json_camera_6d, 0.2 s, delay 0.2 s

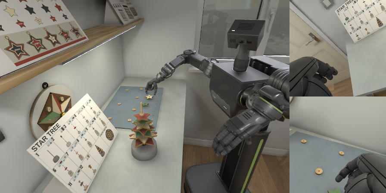R 42 -23 1207, -11 99 10, -93 -14 34, 29, tips 13 11 105, 13 67 106, 5 37 63, -8 34 56, -18 33 50. L 240 131 472, 5 87 50, 99 -11 11, 81, tips 13 10 103, 18 -89 104, 3 -90 105, -11 -90 102, -24 -88 86. Base. Camera 704, -5 -87 -49
{"right": {"position": [0.042, -0.023, 1.207], "rotation": [-0.354, 0.051, -0.934, -0.929, -0.139, 0.344], "gripper": 0.029, "thumb": [0.013, 0.011, 0.105], "index": [0.013, 0.067, 0.106], "middle": [0.005, 0.037, 0.063], "ring": [-0.008, 0.034, 0.056], "little": [-0.018, 0.033, 0.050]}, "left": {"position": [0.240, 0.131, 0.472], "rotation": [-0.149, -0.484, 0.862, 0.988, -0.115, 0.106], "gripper": 0.081, "thumb": [0.013, 0.010, 0.103], "index": [0.018, -0.089, 0.104], "middle": [0.003, -0.090, 0.105], "ring": [-0.011, -0.090, 0.102], "little": [-0.024, -0.088, 0.086]}, "base": [0.000, 0.000, 0.000]}

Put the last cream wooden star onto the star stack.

{"right": {"position": [0.059, -0.036, 1.313], "rotation": [-0.517, 0.043, -0.855, -0.837, -0.237, 0.494], "gripper": 0.028, "thumb": [0.013, 0.011, 0.105], "index": [0.013, 0.067, 0.106], "middle": [0.005, 0.037, 0.063], "ring": [-0.008, 0.034, 0.055], "little": [-0.018, 0.033, 0.050]}, "left": {"position": [0.240, 0.132, 0.472], "rotation": [-0.149, -0.484, 0.862, 0.988, -0.115, 0.106], "gripper": 0.081, "thumb": [0.013, 0.010, 0.103], "index": [0.018, -0.089, 0.104], "middle": [0.003, -0.090, 0.105], "ring": [-0.011, -0.090, 0.102], "little": [-0.024, -0.088, 0.086]}, "base": [0.000, 0.000, 0.000]}
